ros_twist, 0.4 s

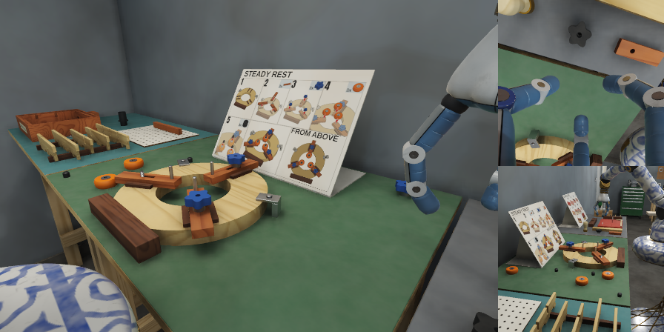R 460 -217 158, 3 3 -100, -97 22 -2, 54, tips 0 -35 146, 30 18 146, -30 18 147. Base. Camera 169 -225 279, 65 67 -35, 71 -70 -1

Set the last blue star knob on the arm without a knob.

twist: {linear: {x: 0.158, y: 0.061, z: 0.003}, angular: {x: -0.03, y: -0.22, z: 1.08}}
gripper: {position: 0.055}
thumb: {thumb_x: 0.000, thumb_y: -0.002, thumb_z: 0.002}
index: {index_x: 0.000, index_y: 0.000, index_z: 0.000}
middle: {middle_x: -0.003, middle_y: 0.000, middle_z: 0.000}
cmd_vel: {linear: {x: 0.000, y: 0.000}, angular: {z: 0.000}}
